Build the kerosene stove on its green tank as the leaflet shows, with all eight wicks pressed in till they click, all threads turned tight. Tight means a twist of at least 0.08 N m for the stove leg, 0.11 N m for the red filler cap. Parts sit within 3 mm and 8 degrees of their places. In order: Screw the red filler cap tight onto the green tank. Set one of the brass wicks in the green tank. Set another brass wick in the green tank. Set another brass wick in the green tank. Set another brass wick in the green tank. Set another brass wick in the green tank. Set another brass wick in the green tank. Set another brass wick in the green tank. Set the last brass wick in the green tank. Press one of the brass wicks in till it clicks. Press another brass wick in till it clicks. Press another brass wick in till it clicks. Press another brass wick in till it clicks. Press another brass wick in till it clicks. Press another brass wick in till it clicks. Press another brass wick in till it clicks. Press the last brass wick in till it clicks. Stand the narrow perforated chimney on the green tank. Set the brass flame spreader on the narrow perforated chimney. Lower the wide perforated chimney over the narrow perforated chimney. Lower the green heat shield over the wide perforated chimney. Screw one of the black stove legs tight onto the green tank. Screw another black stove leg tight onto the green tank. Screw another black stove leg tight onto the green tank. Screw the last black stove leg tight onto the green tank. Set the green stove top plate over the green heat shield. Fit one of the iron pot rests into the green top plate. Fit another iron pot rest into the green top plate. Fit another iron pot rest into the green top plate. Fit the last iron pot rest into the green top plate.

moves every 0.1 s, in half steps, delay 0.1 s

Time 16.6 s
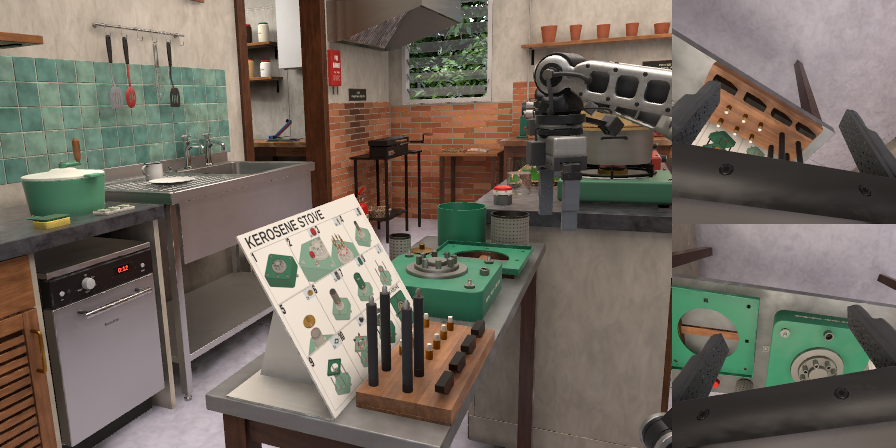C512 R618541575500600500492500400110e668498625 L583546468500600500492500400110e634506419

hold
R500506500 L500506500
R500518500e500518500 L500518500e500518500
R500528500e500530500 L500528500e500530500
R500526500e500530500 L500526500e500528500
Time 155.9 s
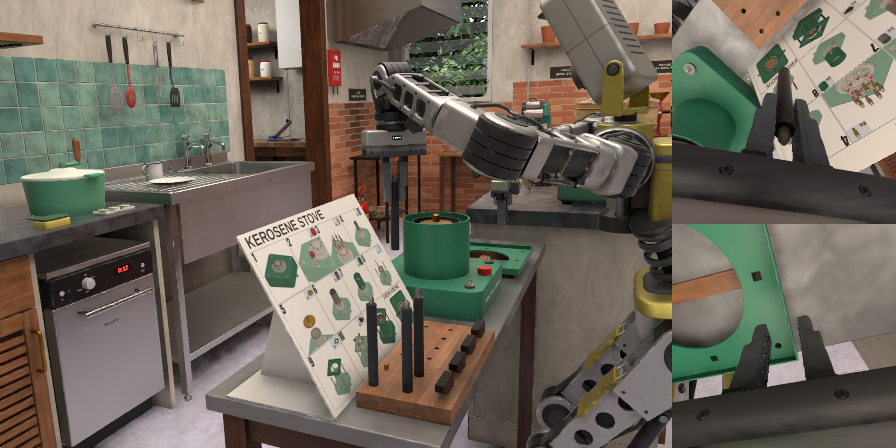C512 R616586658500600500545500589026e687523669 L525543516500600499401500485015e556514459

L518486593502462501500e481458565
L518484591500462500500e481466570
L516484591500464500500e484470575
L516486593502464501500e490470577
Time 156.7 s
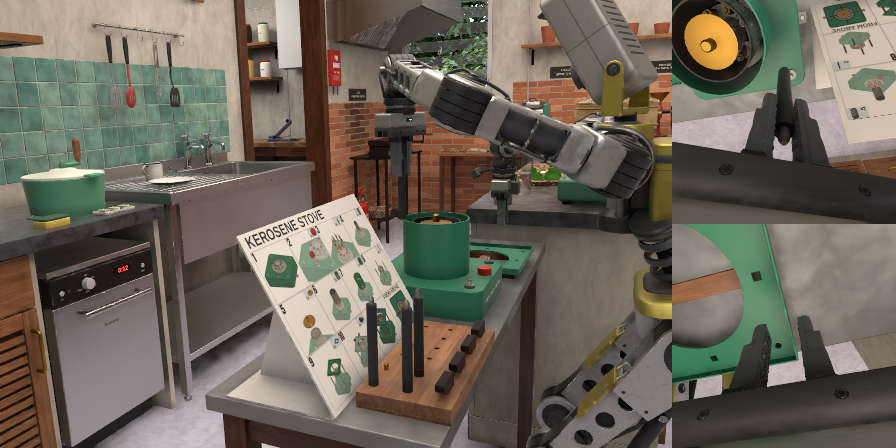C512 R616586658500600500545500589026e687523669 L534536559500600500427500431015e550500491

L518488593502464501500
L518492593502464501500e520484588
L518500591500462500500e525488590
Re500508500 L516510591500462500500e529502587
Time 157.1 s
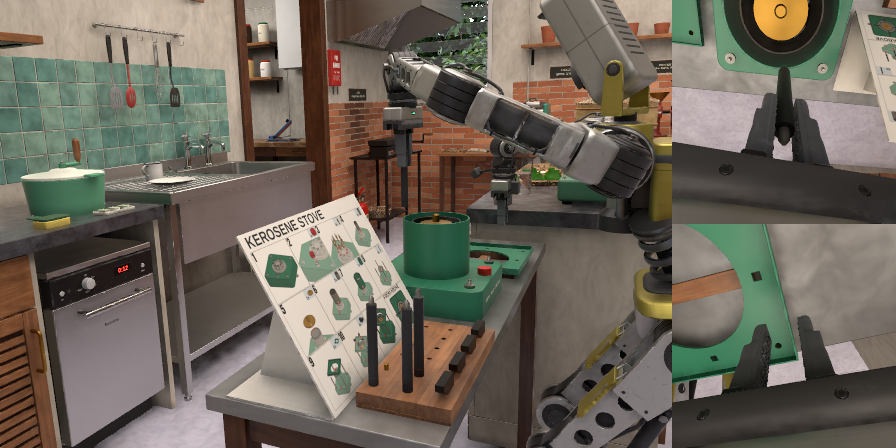C512 R616586658500600500545500589026e687523669 L537534577500600500446500416015e553496512

L516530586502464501500e526514582
L515548577502464501500e522522569
L512564562500464500500
L508578543500464500500
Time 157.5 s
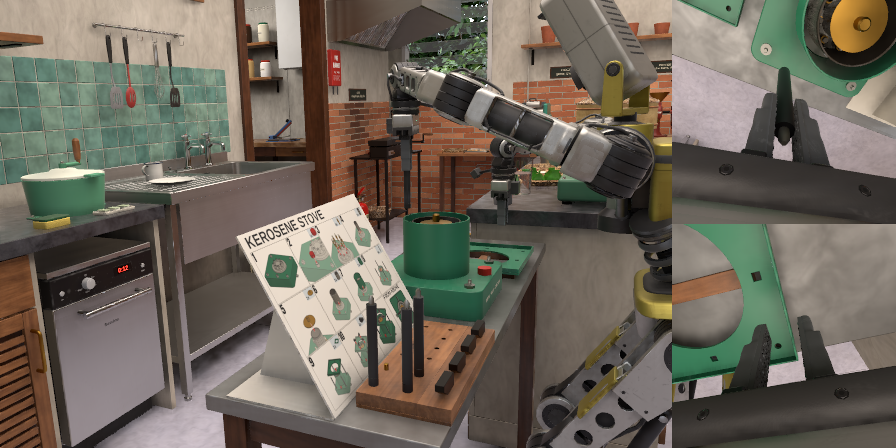C512 R616586658500600500545500589026e687524669 L541540599500600500476500403015e559498530

L503584527502464501500
L502582513502466501500
L501566504500476500500
L500540500
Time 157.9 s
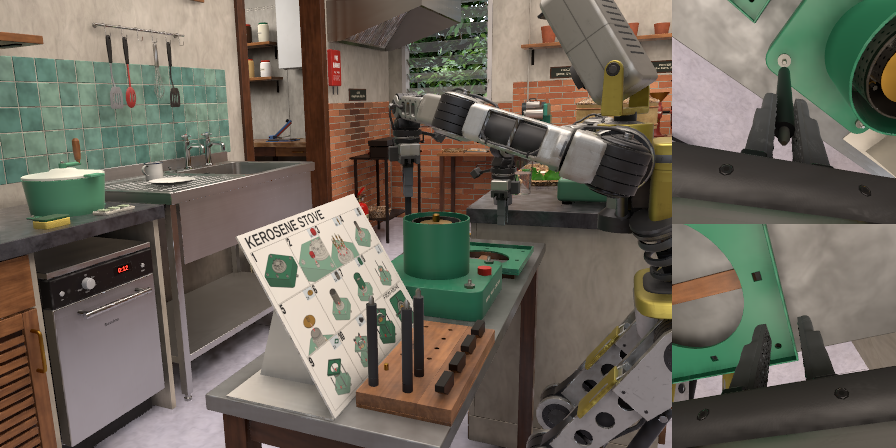C512 R616586658500600500545500589026e687524669 L542557606500600500503500400015e558507535

L501518498500474500500
L500504500500430500500
L500500500500400500500
L500498500500392500500e504488501
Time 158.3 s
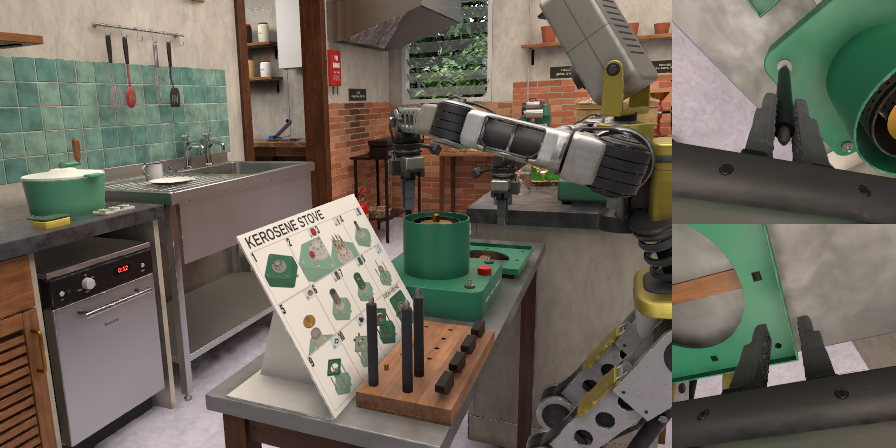C512 R616586658500600500545500589026e687524669 L542563606500600500532500405015e557510535

L500498500500392500500
L500498500500390500500e508480503
L500500500500414500500
L500498500500460500500
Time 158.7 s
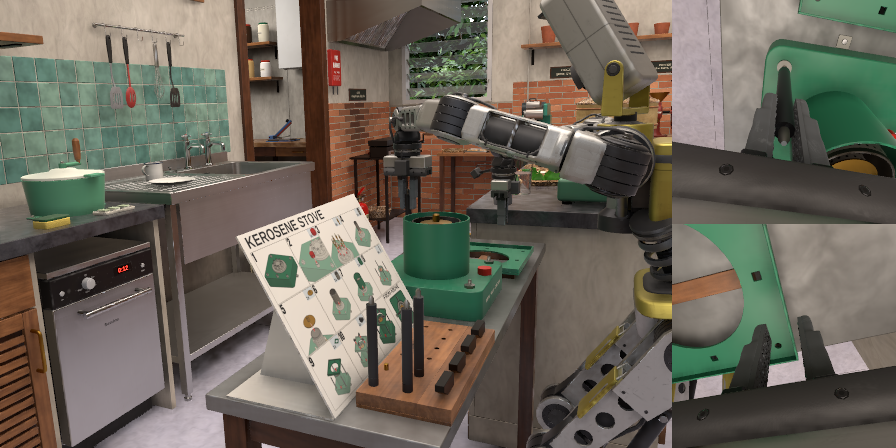C512 R616586658500600500545500589026e687524669 L542563606500600500587500450015e558507535

hold
hold
L501508498
L501516498
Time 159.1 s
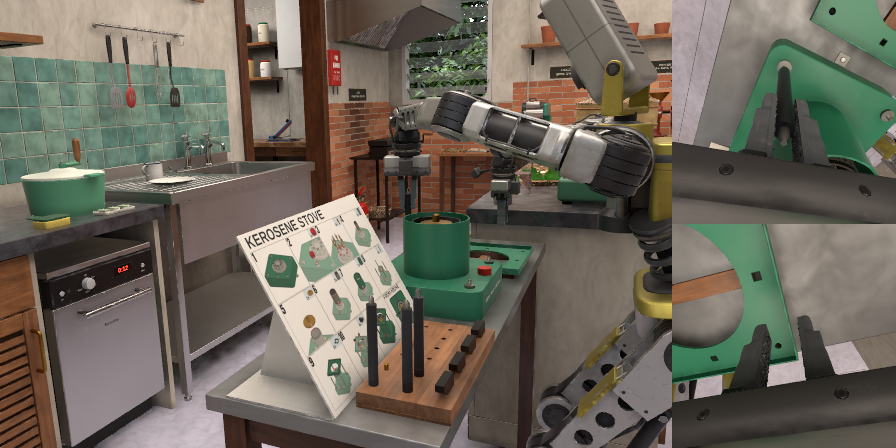C512 R616586658500600500545500589026e687524669 L542563606500600500597500476015e558506535

L501518498
L500512500500506500500
L500506500500544500500
L500504500500584500500e498506499
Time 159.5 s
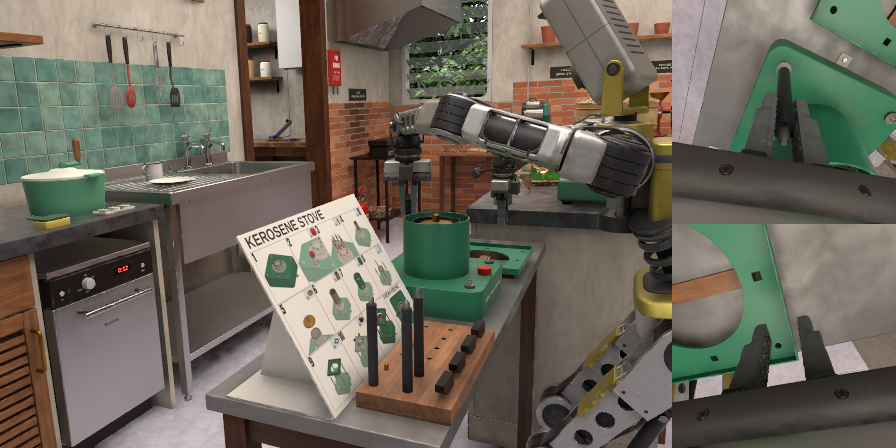C512 R616586658500600500545500589026e687524669 L542566605500600500597500476015e558507535

L501502498500602500500
L502502501500606500500
L502502501500606500500
L499502502500606500500e499506502
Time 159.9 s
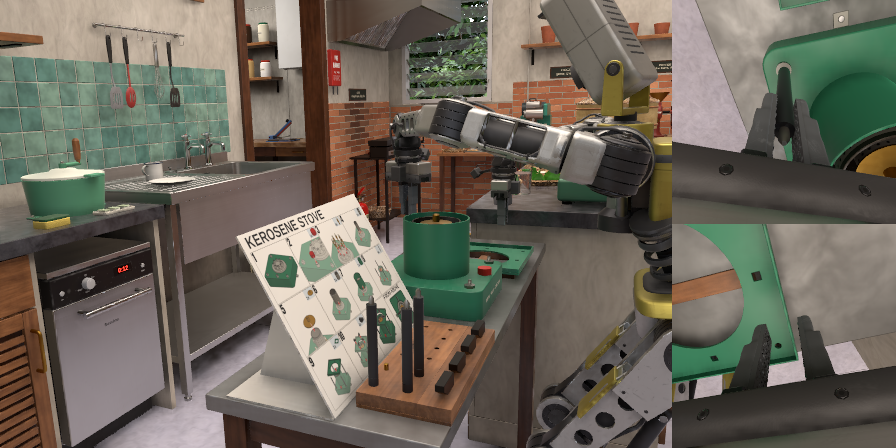C512 R616586658500600500545500589026e687524669 L543567605500600500564500423015e557510535

L499502502500606500500
L499502502500606500500
L500504500500606500500
L498502499502606501500e497504497
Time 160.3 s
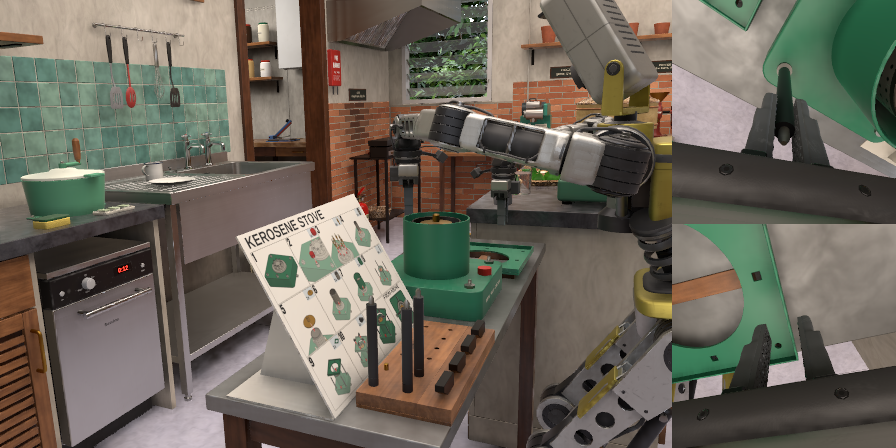C512 R616586658500600500545500589026e687524669 L543568606500600500479500402015e556512535

L500502500502606501500
R500500500 L502502501500606500500
L502502501500606500500e498506499
L502502501500606500500
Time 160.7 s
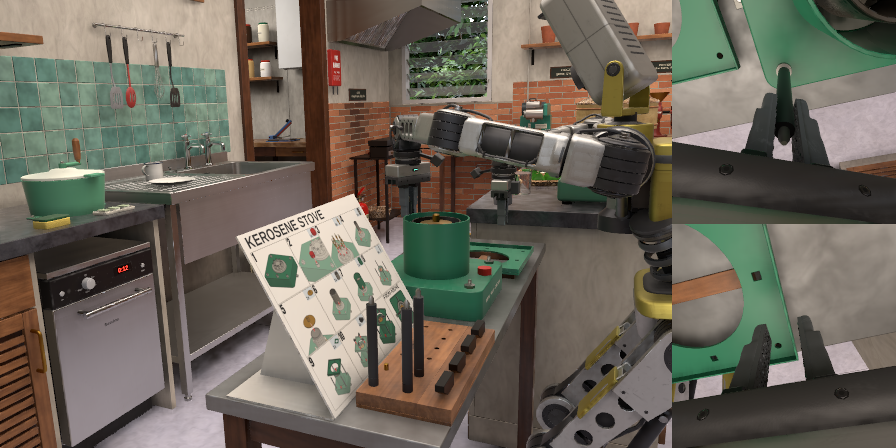C512 R616586658500600500545500589026e687524669 L543568605500600500420500439015e556514535

L502502501500606500500
L502502501500606500500e499506497
L502502501500606500500
L500502500501606498500
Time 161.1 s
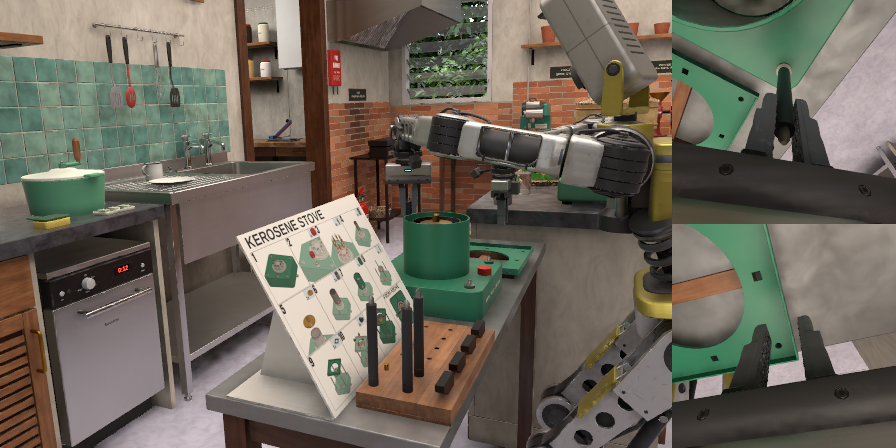C512 R616586658500600500545500589026e687524669 L543568605500600500403500525015e555515535

L501502498501606498500e497504497
L501502498500606500500
L500504500500606500500
L500504500501606498500e499506497
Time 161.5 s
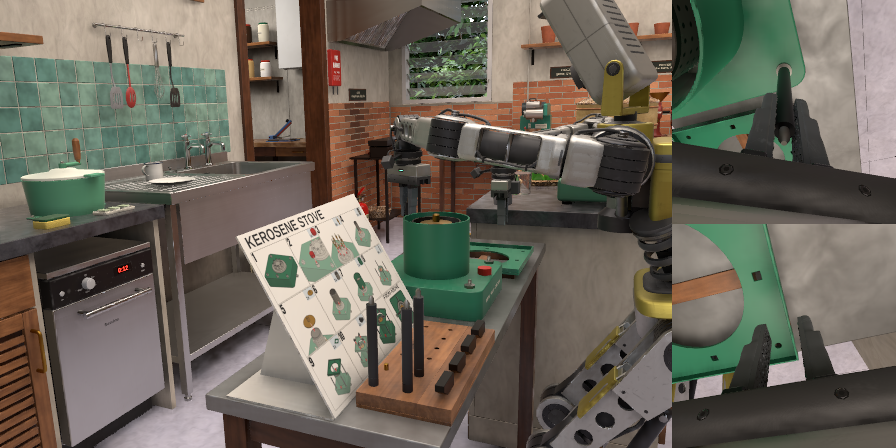C512 R616586658500600500545500589026e687524669 L543568605500600500451500587015e555516534

L500504500500606500500
L500504500500608500500
L500504500501608498500
L500504500500606500500e499502502
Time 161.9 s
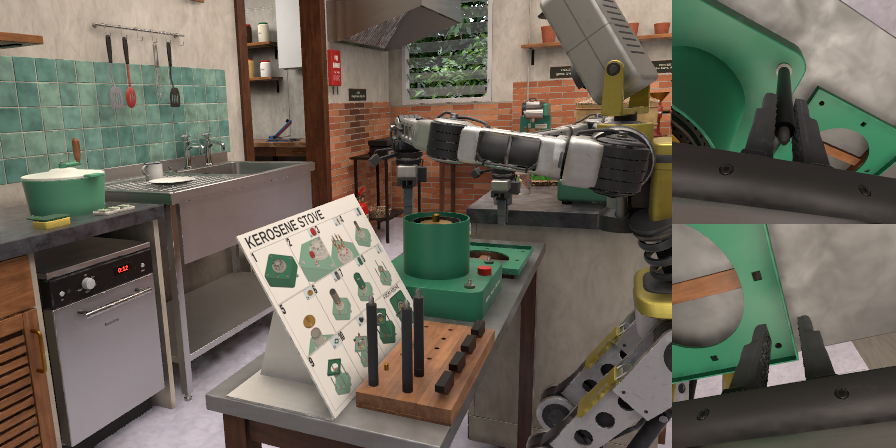C512 R616586658500600500545500589026e687524669 L543568605500600500530500595015e555518534

L500504500500606500500
L498502499500598500500
L498502499500560500500
L500502500500522500500
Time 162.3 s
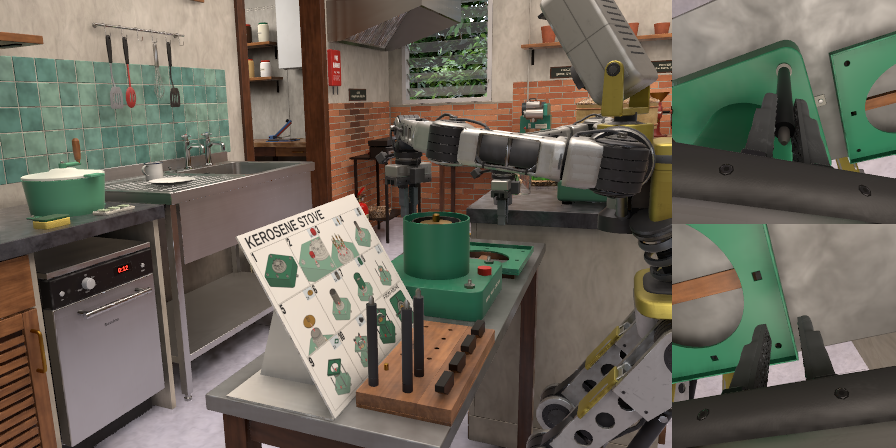C512 R616586658500600500545500589026e687524669 L543568605500600500589500546015e554519534

hold
hold
L500504500500454500510e500496500
L500502500500408500509
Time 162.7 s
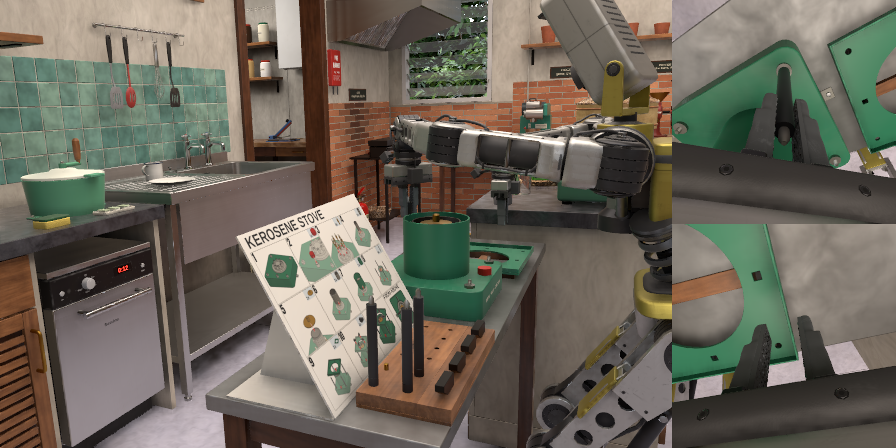C512 R616586658500600500545500589026e687524669 L543568605500600500593500537015e554519534

L500502500500392500500
L500500500500392500500e502492501
L500500500500392500500
L500498500500390500500
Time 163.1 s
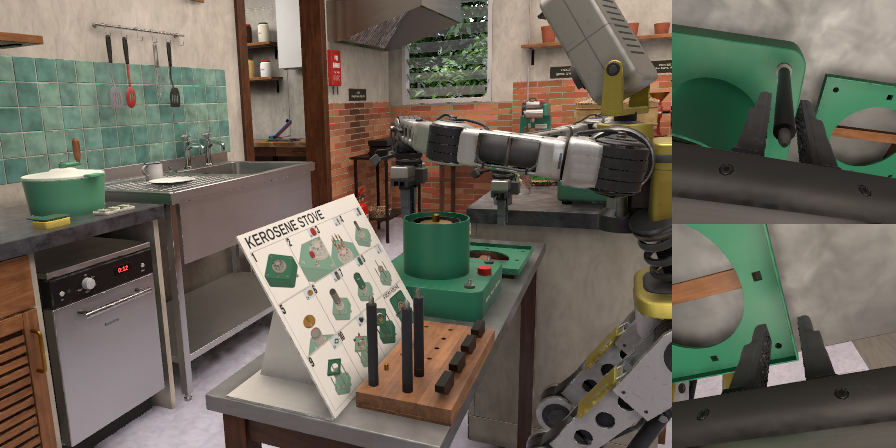C512 R616586658500600500545500589026e687524669 L543569605500600500543500591024e555518534

L500498500500390500500e502492501
L500500500500392500500
L500500500500392500500
L500500500500392500500e502494501
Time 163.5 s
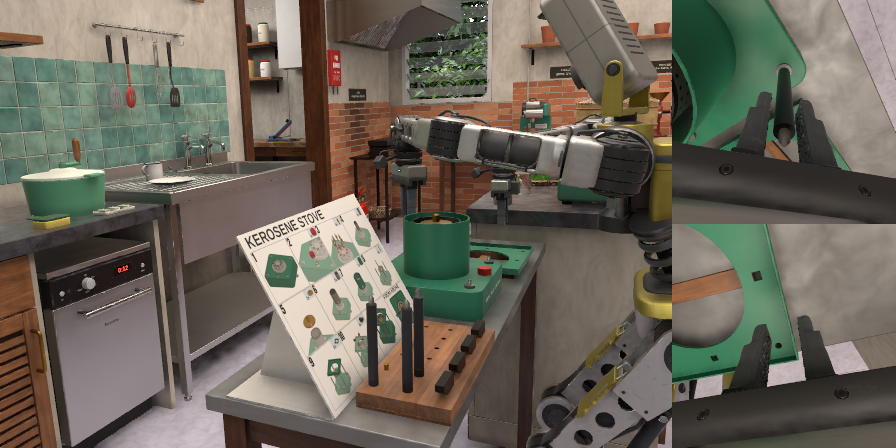C512 R616586658500600500545500589026e687524669 L543568605500600500471500596024e555517534

L500500500500392500500
L500498500500392500500
L500500500500392500500e502492501
L500500500500392500500
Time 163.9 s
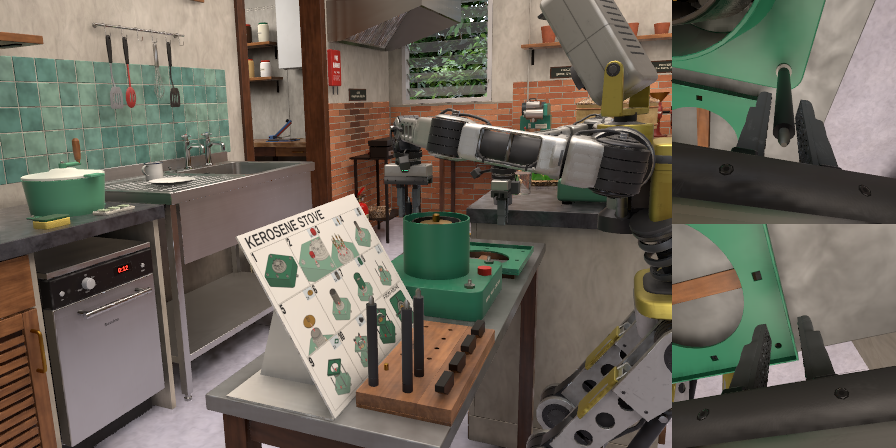C512 R616586658500600500545500589026e687524669 L543568605500600500406500535024e555516534

L500500500500392500500
L500500500500392500500e503490499
L500500500500392500500
L500498500500392500500
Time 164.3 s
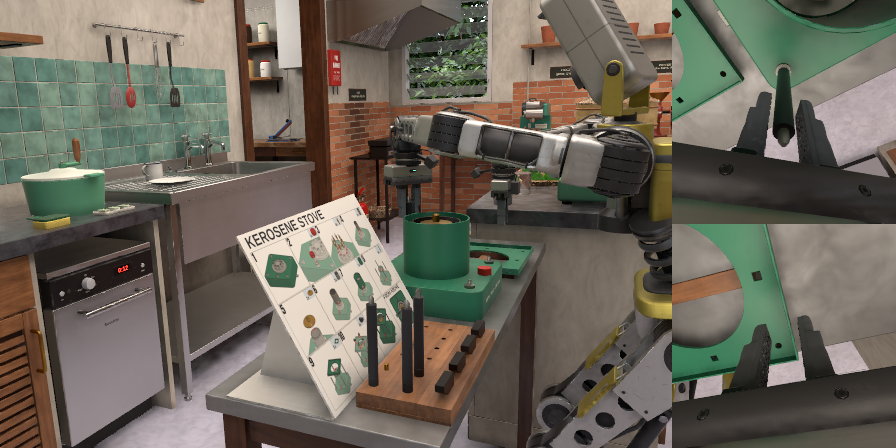C512 R616586658500600500545500589026e687524669 L542569605500600500411500455024e556514535

L500500500500392500500e503492499
L500500500500390500500
L502500501502392501500
L500500500500392500500e504488501
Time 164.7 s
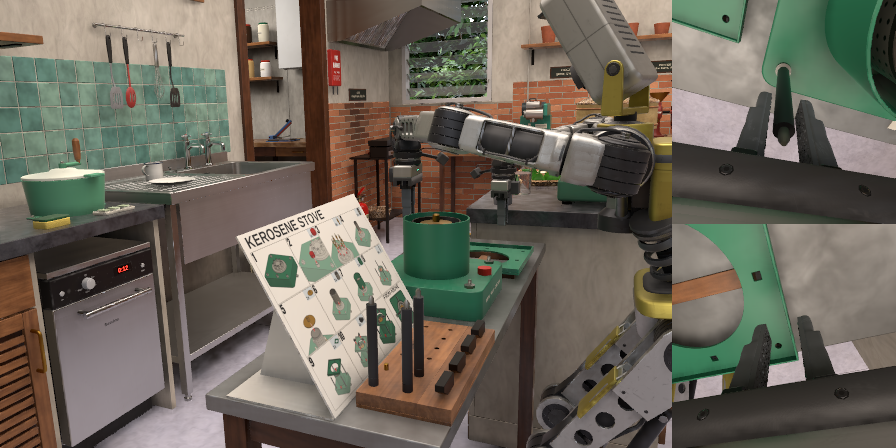C512 R616586658500600500545500589026e687524669 L543568605500600500473500404024e556512535

L498500499500392500500
L500498500500392500500
L500500500500392500500
L500500500500392500500e506486502
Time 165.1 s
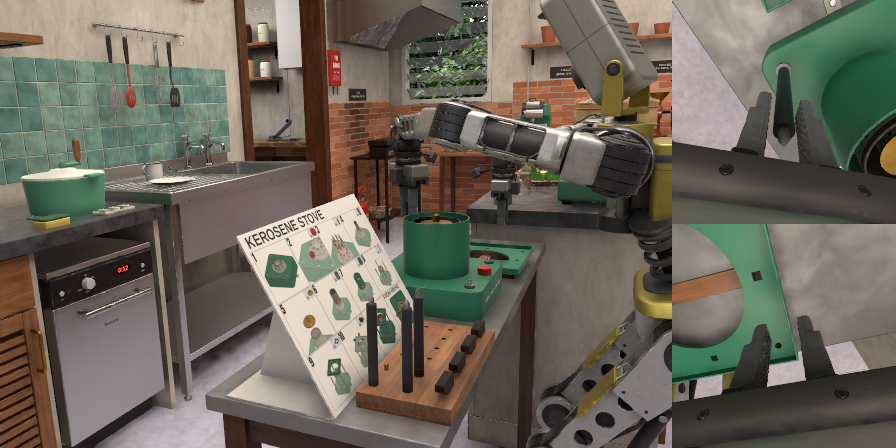C512 R616586658500600500545500589026e687524669 L543568605500600500543500410024e557511535

L500500500500392500500
L500498500500406500476
L500500500500484500500
L500500500500566500500e498504499
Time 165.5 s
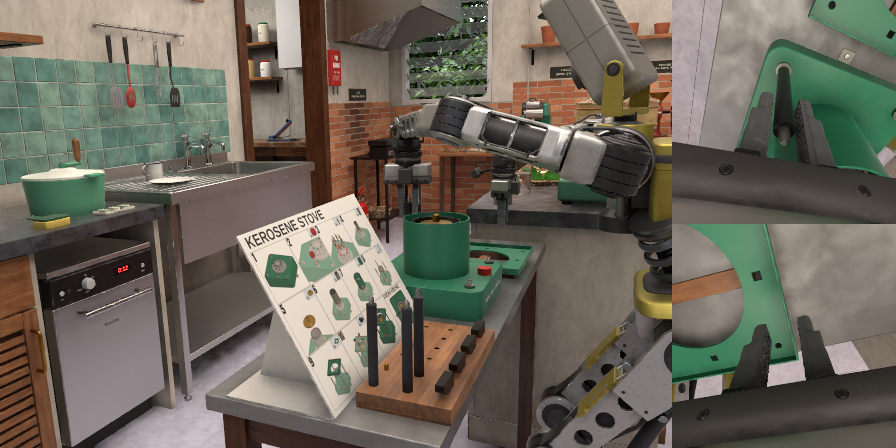C512 R616586658500600500545500589026e687524669 L543568605500600500597500476015e557508535

L500500500500602500500
L500500500500610500500
L500500500500610500500e497508497
L500500500500610500500
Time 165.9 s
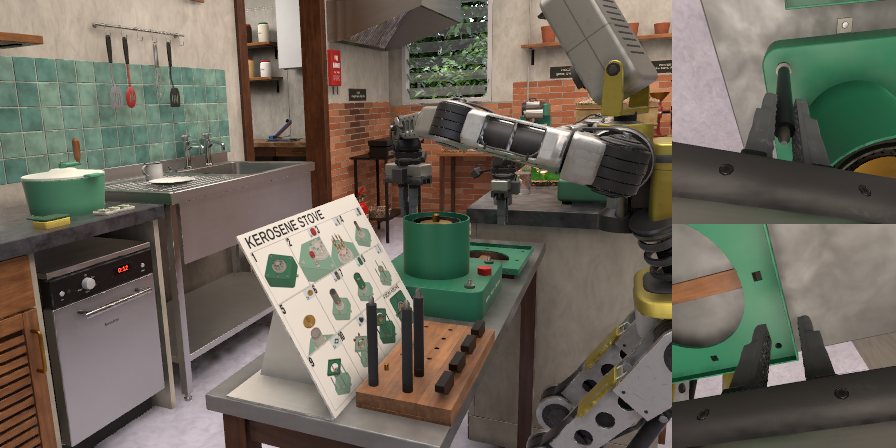C512 R616586658500600500545500589026e687524669 L543568605500600500564500423015e557510535

L502500501500610500500
L500500500500610500500e498506499
L500500500501610498500
L502500501500608500500
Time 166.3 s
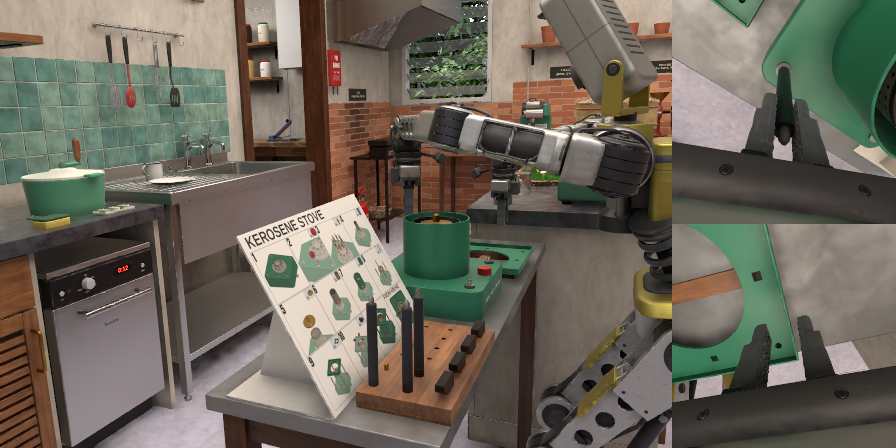C512 R616586658500600500545500589026e687524669 L543568605500600500485500401015e556512535

L502500501500608500500e498506499
L500500500501610498500
L500500500500610500500
L500500500500610500500e499502502
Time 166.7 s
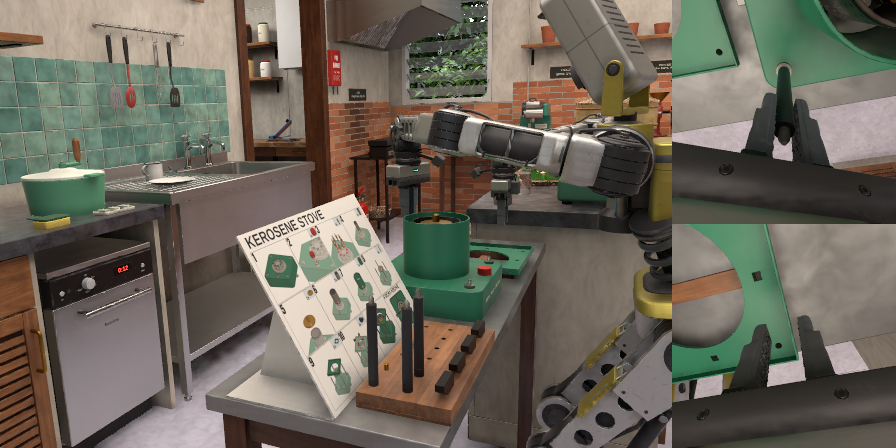C512 R616586658500600500545500589026e687524669 L543568605500600500417500444015e555514534

L500500500500610500500
L500500500500610500500
L500500500500610500500
L500500500500610500500e500502500
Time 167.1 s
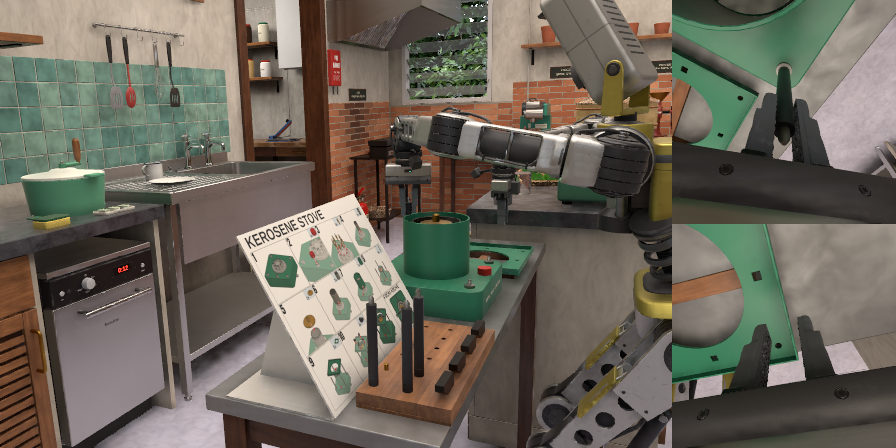C512 R616586658500600500545500589026e687524669 L543568606500600500403500524015e555515534

L500500500500610500500
L500500500500610500500
L500500500500610500500
L500500500500608500500e500500500
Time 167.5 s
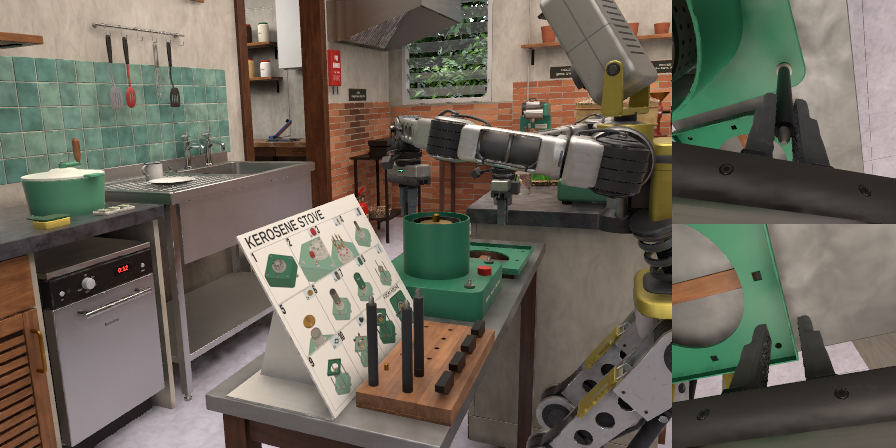C512 R616586658500600500545500589026e687524669 L543568605500600500453500588015e555517534

L500500500500608500500
L500500500500610500500
L500500500500610500500
L500500500500610500500e501500498
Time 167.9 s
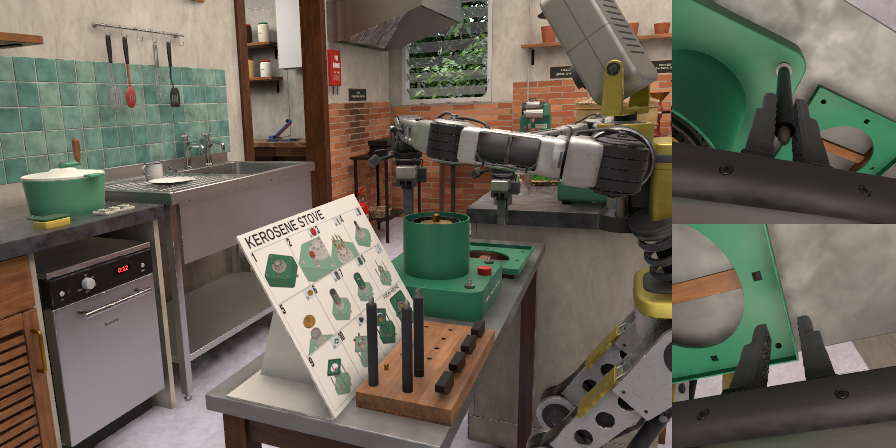C512 R616586658500600500545500589026e687524669 L543568605500600500534500594015e555518534

L500500500500610500500
L500500500500602500500
L500500500500564500500
hold
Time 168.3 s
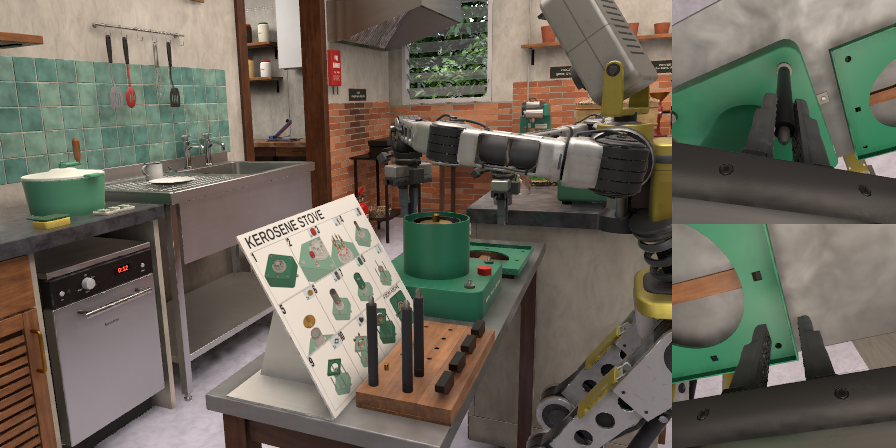C512 R616586658500600500545500589026e687524669 L543569605500600500592500540015e555519534

hold
L500500500500500500500
hold
L500500500500492500510
L500500500500454500509e501494498
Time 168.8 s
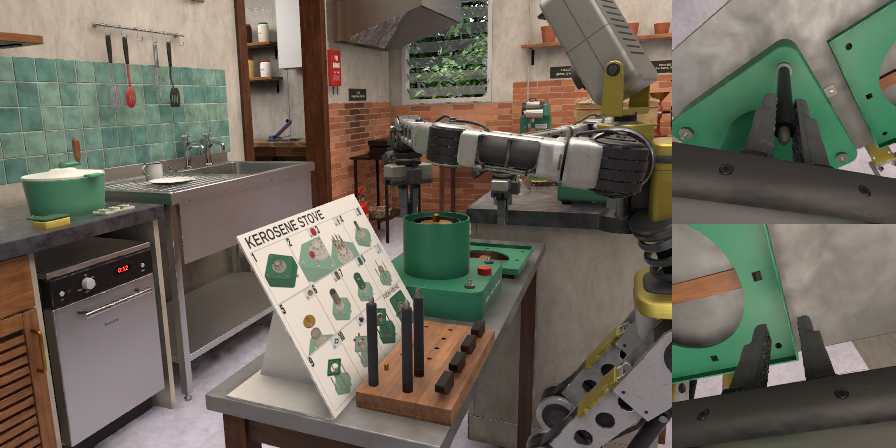C512 R616586658500600500545500589026e687524669 L543569605500600500595500531015e555519535

L500500500500412500500
L500500500500394500500
L500500500500392500500e501494498
L500500500500390500500
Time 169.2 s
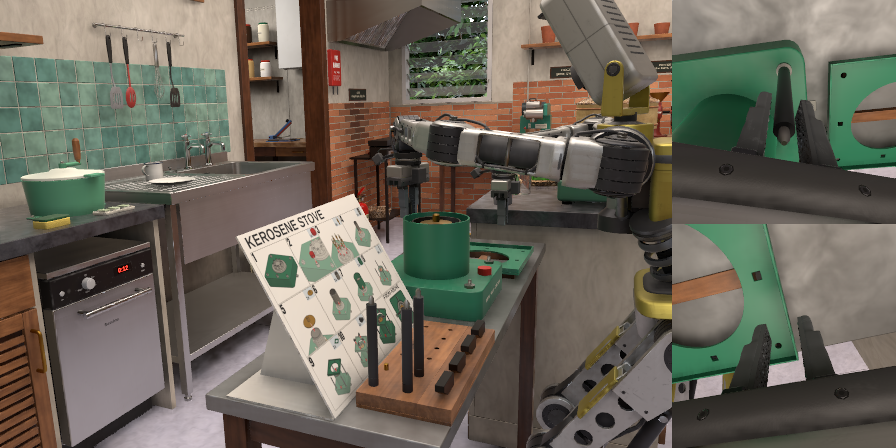C512 R616586658500600500545500589026e687524669 L543568605500600500572500569024e555519534

L500500500500390500500
L500500500500390500500e501492503
L500500500500390500500
L502498501500390500500
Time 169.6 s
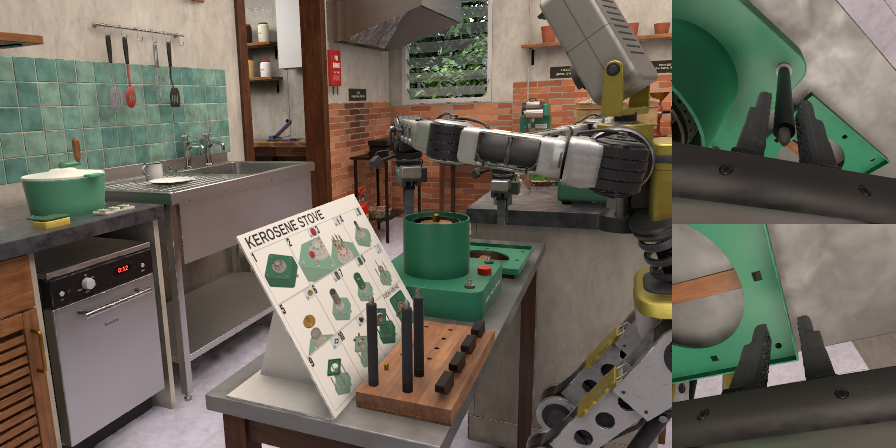C512 R616586658500600500545500589026e687524669 L543569605500600500487500599024e555517534

L500500500500390500500e501494503
L500500500500392500500
L500500500500392500500
L500500500500390500500e502492501
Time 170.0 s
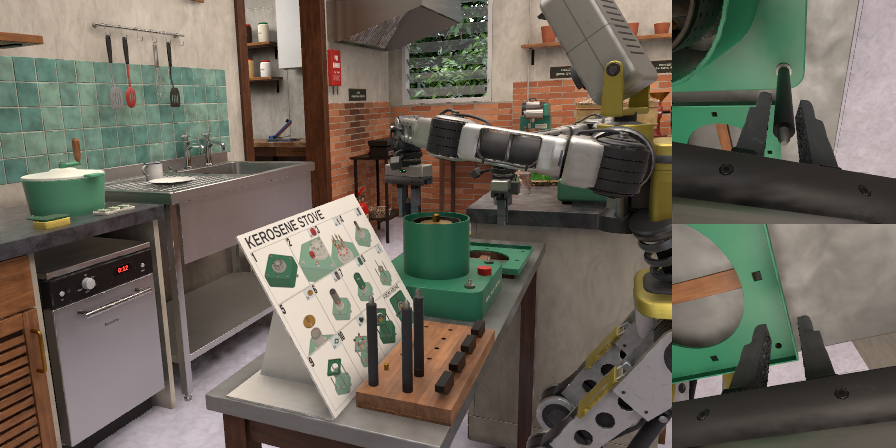C512 R616586658500600500545500589026e687524669 L543569605500600500424500565024e555516534

L500500500500390500500
L500500500500390500500
L500500500501390498500e502492501
L500500500500390500500
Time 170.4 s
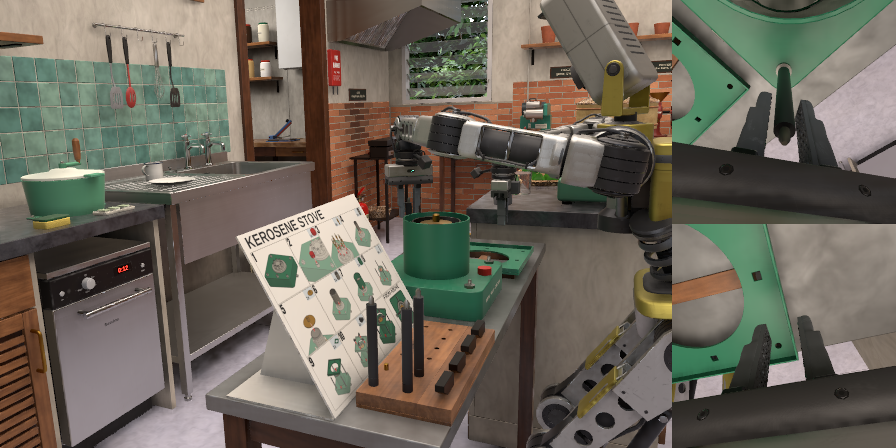C512 R616586658500600500545500589026e687524669 L543569605500600500403500477024e555515534

L500500500500390500500
L500500500500392500500e503490499
L500500500500392500500
L500500500500390500500
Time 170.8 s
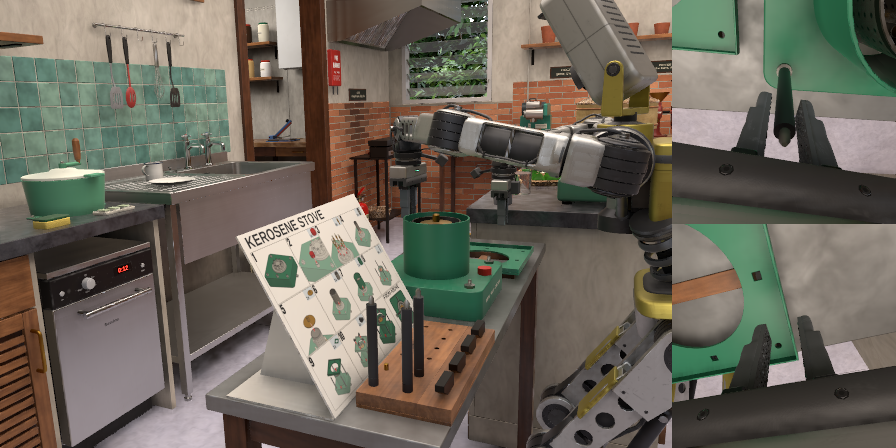C512 R616586658500600500545500589026e687524669 L543569605500600500452500412024e556513534

L500500500500390500500e504490501
L498500499500390500500
L500498500500390500500
L500500500500390500500e504490501
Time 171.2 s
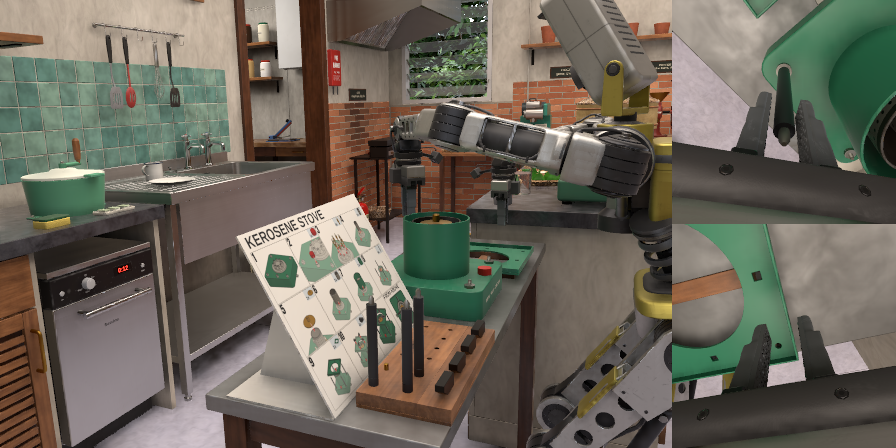C512 R616586658500600500545500589026e687524669 L543569605500600500533500405024e556511535

L500500500500390500500
L500500500500392500500
L500500500500406500476e504488499
L500500500500482500500
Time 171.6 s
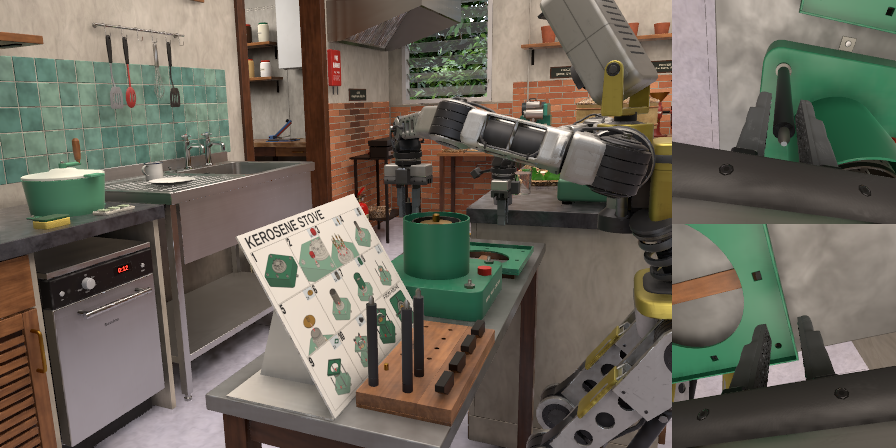C512 R616586658500600500545500589026e687524669 L543569605500600500592500461024e557510535

L500500500500566500500
L500500500500604500500
L500500500500610500500e499504497
L500500500500610500500
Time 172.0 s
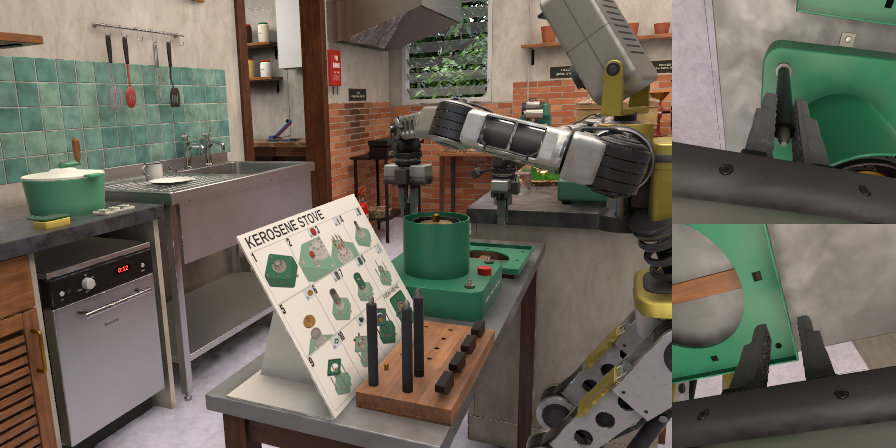C512 R616586658500600500545500589026e687524669 L543569605500600500578500438015e557510535

L500500500500610500500
L500500500501610498500
L500500500500610500500e498506499
L500500500500608500500
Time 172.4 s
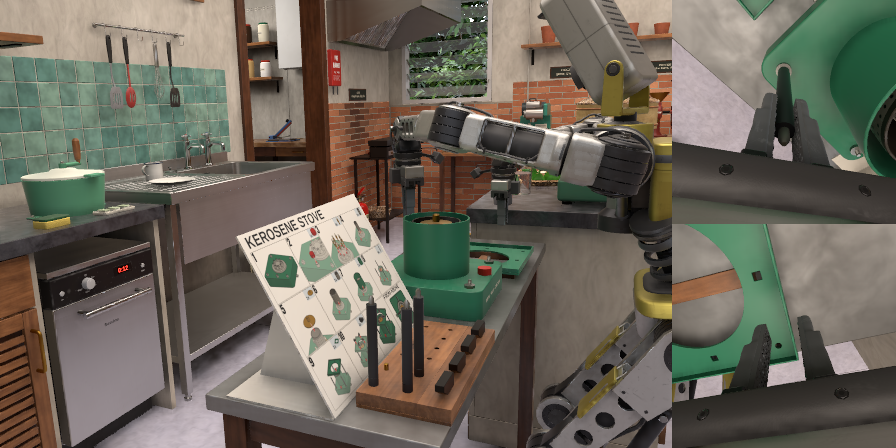C512 R616586658500600500545500589026e687524669 L543569605500600500506500400015e556512535

L500500500500608500500
L500500500501610498500e498506499
L500500500500610500500
L500500500500610500500
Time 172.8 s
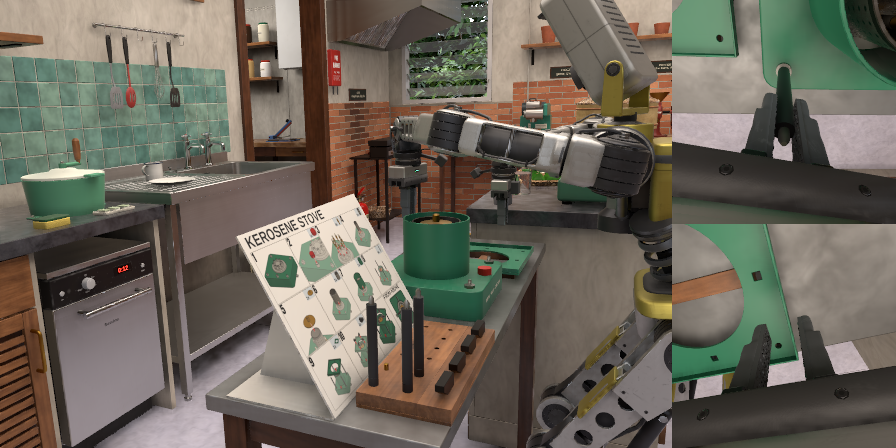C512 R616586658500600500545500589026e687524669 L543569605500600500430500428015e556514534

L500500500500610500500
L500500500500610500500e499504502
L500500500500610500500
L500500500500610500500
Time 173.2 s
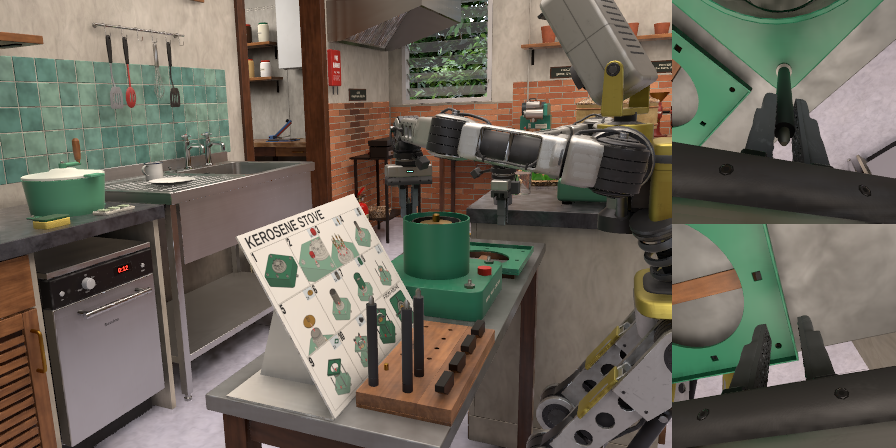C512 R616586658500600500545500589026e687524669 L543569605500600500400500504015e555515534

L500500500500610500500e500500500
L500500500500610500500
L500500500500610500500
L500500500500608500500
